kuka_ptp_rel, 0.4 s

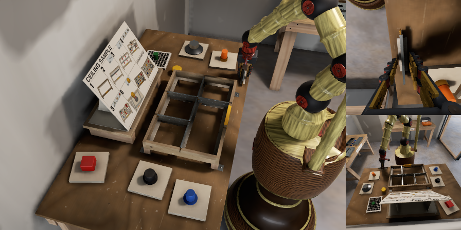R joints 44 -20 65 99 -24 27 65, 319 -345 856, 1 -27 -96, 100 4 0, 30. Torso joints 159. Base. Camera 281 985 1978, 21 -63 -75, -96 -29 -2

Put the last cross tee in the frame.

PTP_REL {A1 0.05, A2 0.21, A3 -0.01, A4 -0.14, A5 0.08, A6 0.06, A7 -0.07}
GRIP(0.0)
